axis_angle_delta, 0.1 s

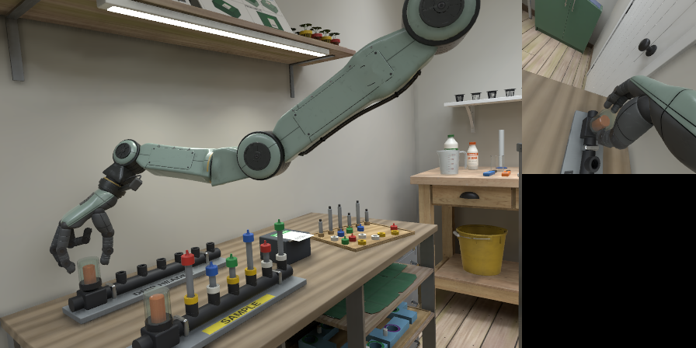R 822 154 122, 0 0 -100, 63 78 0, 51, tips 19 21 149, 31 91 150, 8 91 150, -13 48 80. Base. Camera 102 762 378, 40 -91 -10, -92 -40 -6

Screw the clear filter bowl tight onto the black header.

position: 0.0 0.0 0.0; rotation: 0.00 0.01 -1.00 0.5; gripper: 4.2; thumb: 0.0 0.5 0.0; index: 0.0 -0.6 0.0; middle: 0.0 -0.5 0.0; ring: -0.1 0.0 0.0
base: 0.0 0.0 0.0
